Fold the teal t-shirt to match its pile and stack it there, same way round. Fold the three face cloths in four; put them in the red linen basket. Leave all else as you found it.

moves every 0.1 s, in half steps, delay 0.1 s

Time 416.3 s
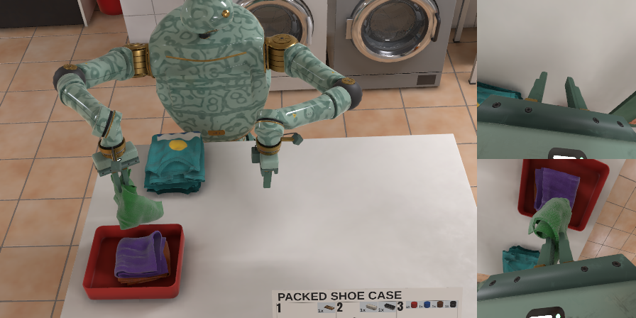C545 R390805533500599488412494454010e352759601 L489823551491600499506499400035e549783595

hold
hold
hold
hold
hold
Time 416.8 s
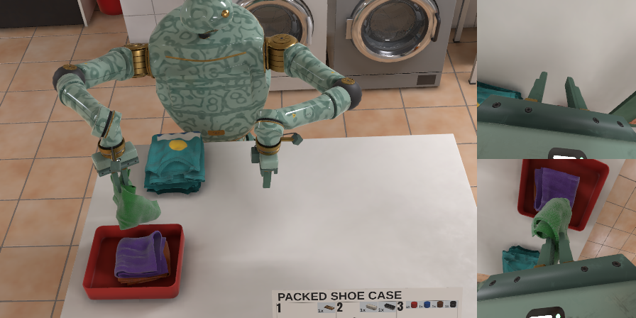C545 R389805533500599488411494454010e351759601 L489823551491600499506499400035e549783595

hold
hold
hold
hold
hold
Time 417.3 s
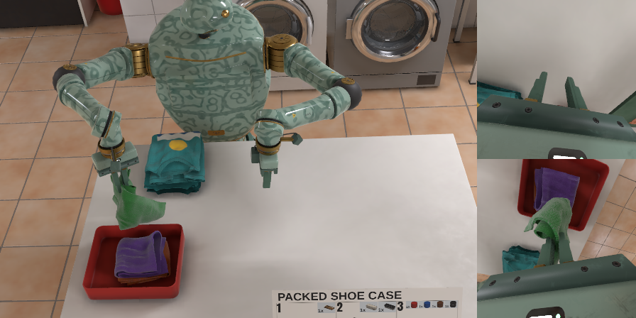C545 R389805533500599488411494454010e351759601 L489823551491600499506499400035e549783595

hold
hold
hold
hold
hold
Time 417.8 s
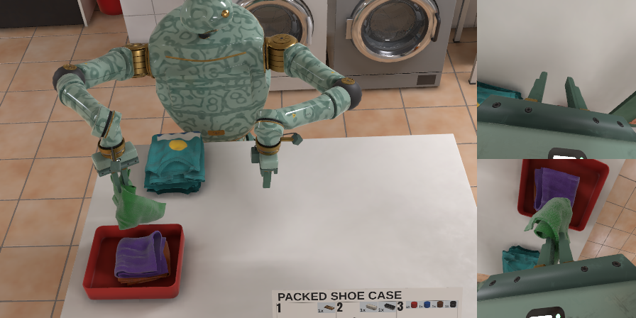C545 R389805533500599488411494454010e351759601 L489823551491600499506499400035e549783595

hold
hold
hold
hold
hold
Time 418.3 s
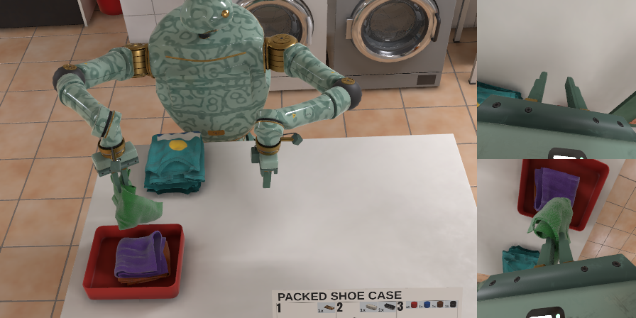C545 R389805533500599488411494454010e351759601 L489823551491600499506499400035e549783595

hold
hold
hold
R496504481498500501500
R492510461496500500500
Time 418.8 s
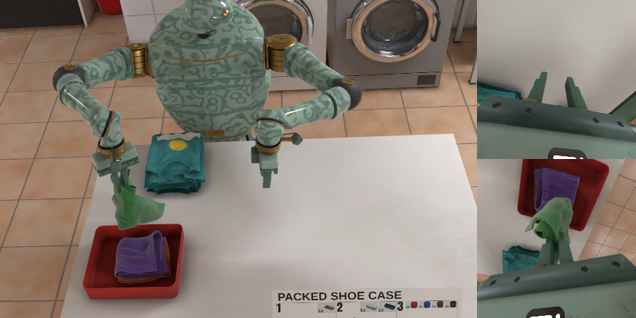C545 R389805533500599488411494454010e351759601 L489823551491600499506499400035e549783595

R490514453496500500500
R490514453494500501500
R491518459494500501500
R493524467494500501500
R492526470494500501500
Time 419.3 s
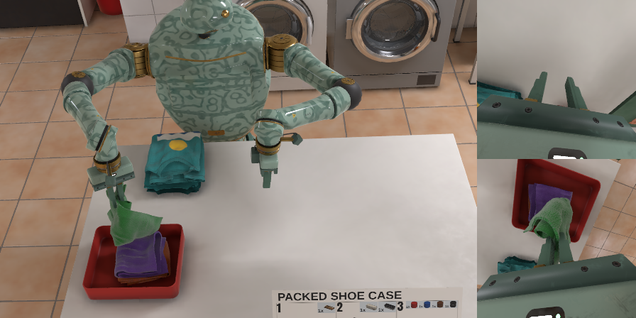C545 R387809521499599484411492455010e358763596 L489823551491600499506499400035e549783595

R493526472494498501500
R497524483
R499524494497500499500
R497522499499502498500
R497522499500502500500
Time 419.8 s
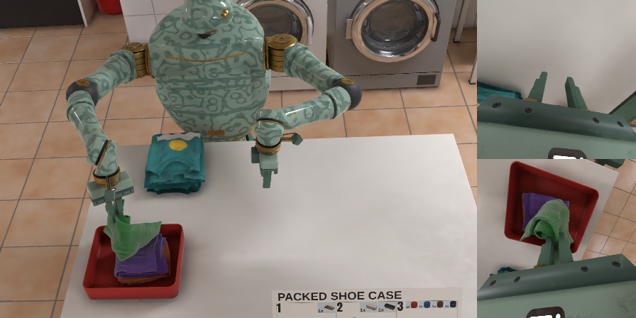C545 R385816515499598481411490455010e360768593 L489823551491600499506499400035e549783595

R499524498
R500522500
R498512501
hold
hold
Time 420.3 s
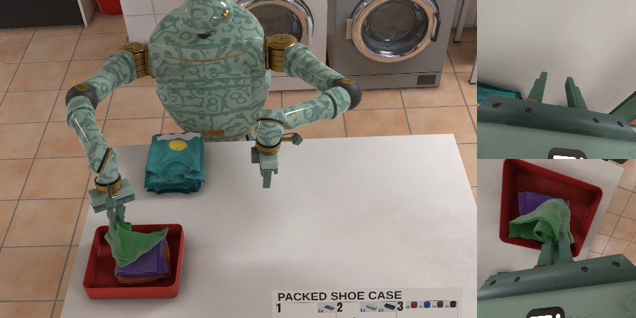C545 R385822515499598481411491456010e359771593 L489823551491600499506499400035e549783595

R501498502
hold
hold
R503502501500506500500
R508510498499512503500
R512516498500514504500
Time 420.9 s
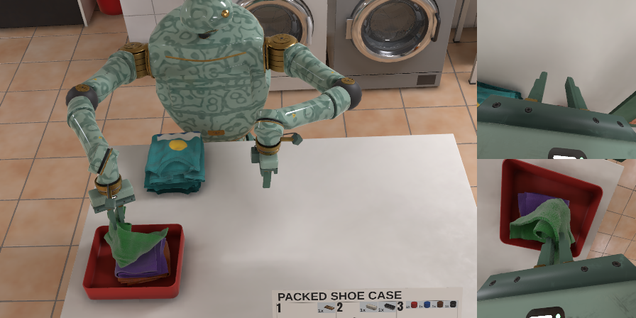C545 R386823515498598481409490460010e360772592 L489823551491600499506499400035e549783595

R512516498500516504500
R510516497500518504500
R512516498502518503500
R515516498500518504500
R515518498501518506500
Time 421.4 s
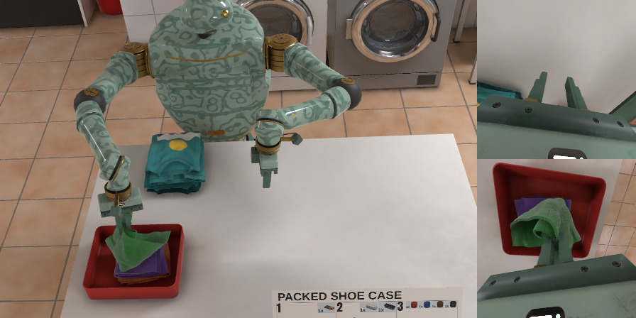C545 R389828514492598483404488473010e365773590 L489823551491600499506499400035e549783595

R516518500501518506500
R518518499501518506500
R520518498501518506500
R518518499499518507500
R516518500499516507500
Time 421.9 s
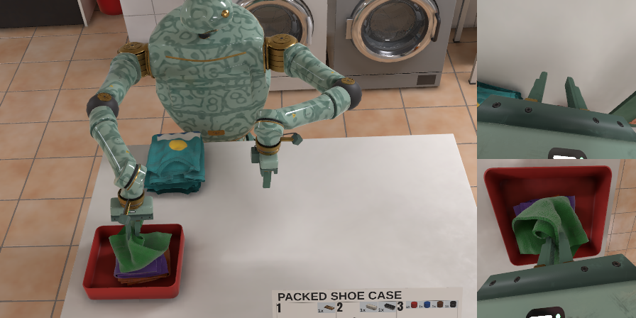C545 R394833513484598486402483489010e374776588 L489823551491600499506499400035e549783595

R516516500499512507500
R516516500500510509500
R514516501500510509500
R514516501500510509500
R514514501499510510500
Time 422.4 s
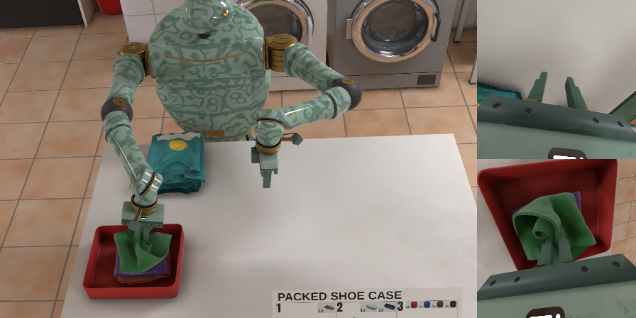C545 R398838512475596489403475500010e386781586 L489823551491600499506499400035e549783595

R513510502498508505500
R505504502499504503500
hold
hold
R499498503
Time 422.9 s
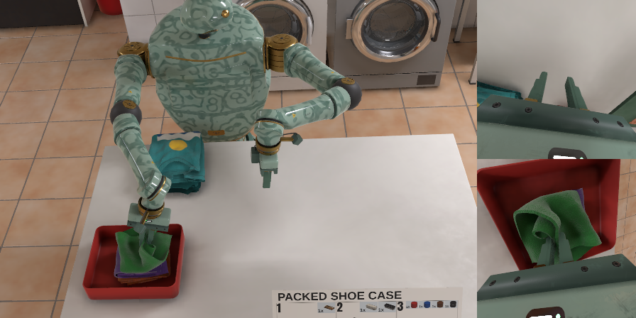C545 R400840512472595489404472503010e390783586 L489823551491600499506499400035e549783595

hold
hold
R506506499498502501500
R513514495496502505500
R518516492494502506500
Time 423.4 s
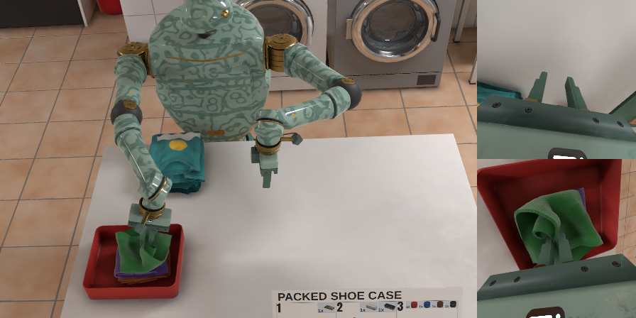C545 R401841512471595489404472504010e390783586 L489823551491600499506499400035e549783595

R517514493494500506500
R514512497
R511508499
R512506500
R512506500
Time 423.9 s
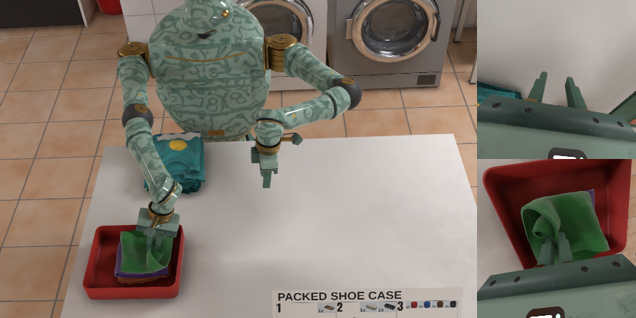C545 R405844511468594486405469505010e397787587 L489823551491600499506499400035e549783595

R511508499e549526509
R510508501e562532516
Re542522513
hold
hold
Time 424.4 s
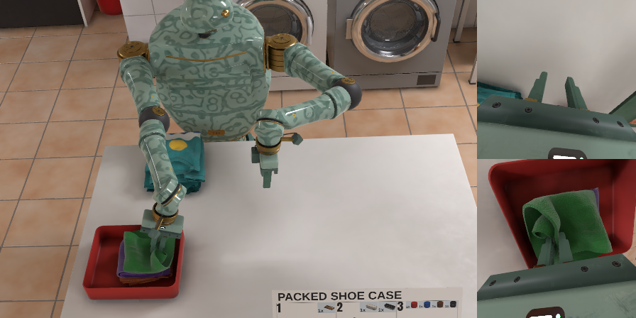C545 R407846511468594486405469504010e408793589 L489823551491600499506499400035e549783595

hold
hold
R504500500500502496510e472486491
R507500501500502491515e445474483
R507500501500500488500
R509496500499500487508
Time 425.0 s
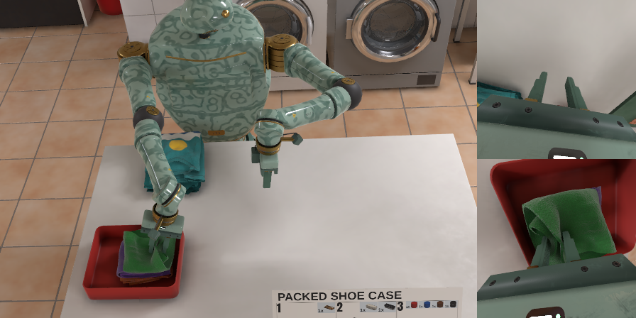C545 R408847510471595486404471505025e403790587 L489823551491600499506499400035e549783595

R511498503498500485500
R510498501499500482503
R507492501499500482500
R509486500500500484500
R510478501498500485500
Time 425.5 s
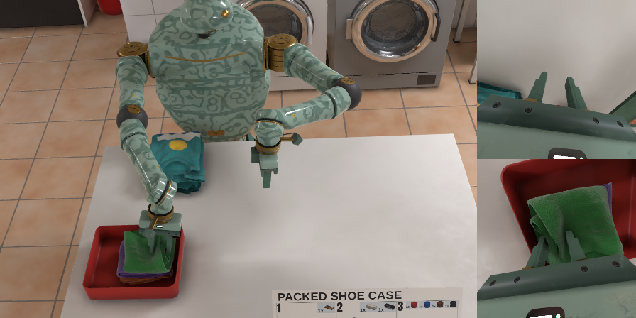C545 R410846510485598485401485505036e392787586 L489823551491600499506499400035e549783595

R508472502498500485504
R505464504497498486500
R501456506496500489500
R486456508496500493500
R472458507494500497500
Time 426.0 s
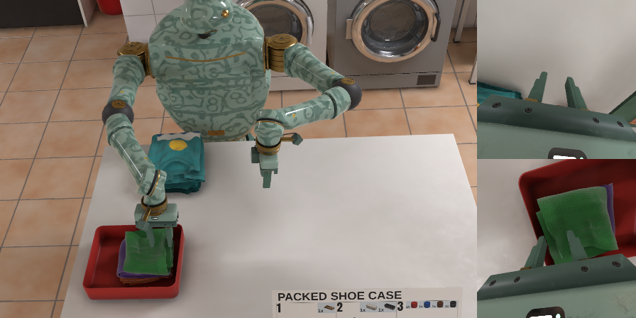C545 R412838511497598483400498505040e383782586 L489823551491600499506499400035e549783595

R464460505493500499500
R464460505493500499503
R468460504496500500500
R470464503496500500500
R471464502496500500500
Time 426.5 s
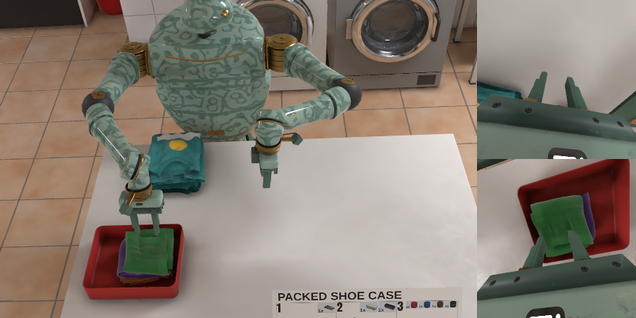C545 R403827512499597477400500505043e370775589 L489823551491600499506499400035e549783595

R472468504496500500500
R484478504
R495492503
hold
hold
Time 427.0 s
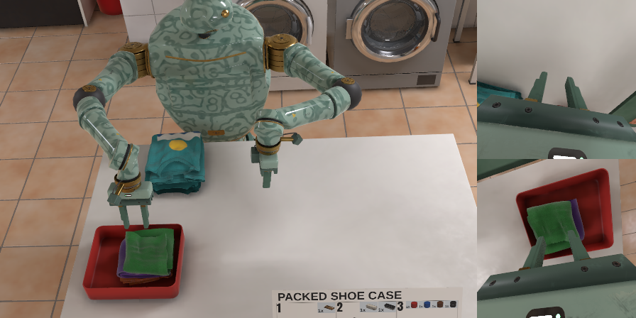C545 R398821513499597474400500505043e365771591 L489823551491600499506499400035e549783595

R513492523500500500508
R525484544498500501517
R529480550
R529482550497500499505
R528486546497500499500
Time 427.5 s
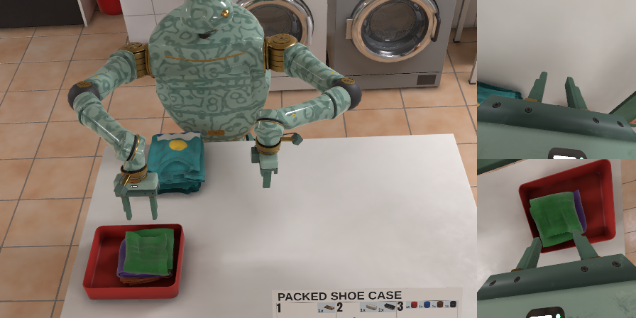C545 R402818520498596473400500505060e361768593 L489823551491600499506499400035e549783595

R527492544498500501505
R528492542498500501500
R526492538
R516496523
R505498509
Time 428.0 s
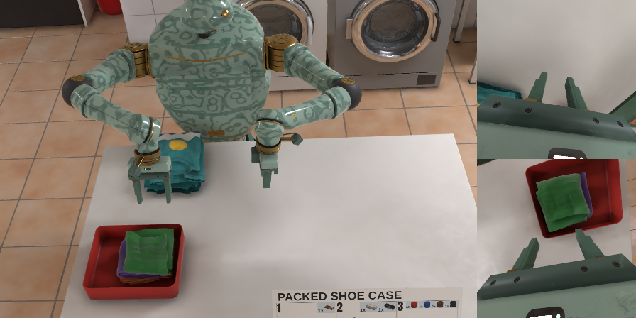C545 R410816531498596471400499505070e357765595 L489823551491600499506499400035e549783595

hold
hold
R501490530504498500513 L503488514500500500525
R500480557509500500527 L507480528500500500540
R499474567511500499500 L508476535500500500532
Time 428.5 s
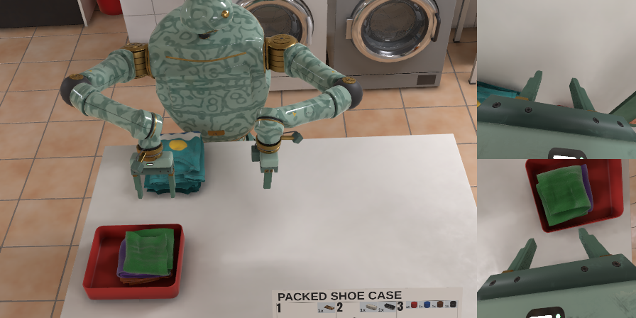C545 R411815536498596473400500505095e356764596 L489822553491600499506499400068e550782596

R499476567513500499513 L509476532500500500535
R500478564513500499500 L508476530
R500476564513500499500 L509476532
R498478565514500501500 L509476536
R495482565514500501500 L507478537
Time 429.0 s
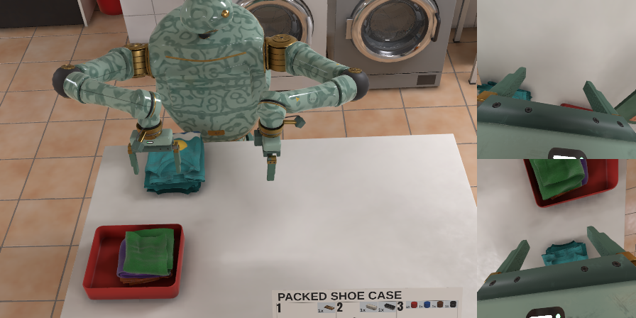C545 R411808553499599484400500505110e351759601 L492815561491600498506499400110e555778600

R496484562515500498500 L507478537
R496484562515500498500 L508476539
R497484564516500500500 L507476540
R497484559514500501500 L507478537
R497490536 L504486523
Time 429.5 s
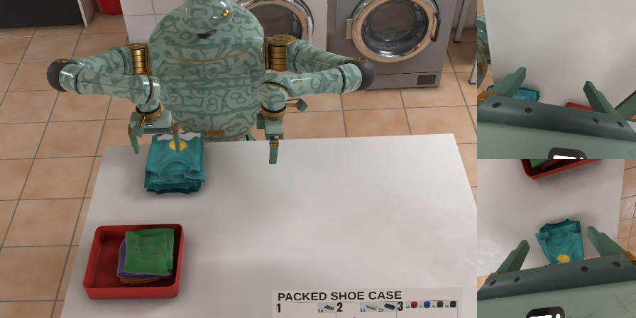C545 R411804570500600498400500505110e347757605 L494809572491600498506499400110e560773605

R498496513 L502496508
hold
R500500500
hold
hold
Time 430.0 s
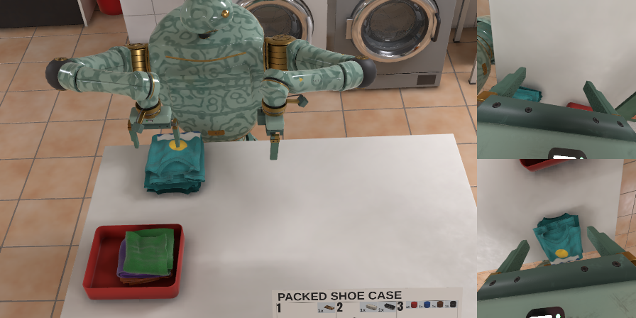C545 R410803573500600500400500505110e346756606 L494808573491600498506499400110e561772607

hold
hold
hold
hold
hold
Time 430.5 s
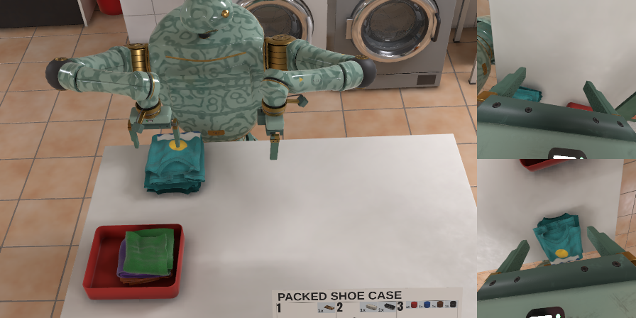C545 R410803573500600500400500505110e346756606 L494808573491600498506499400110e561772607

done
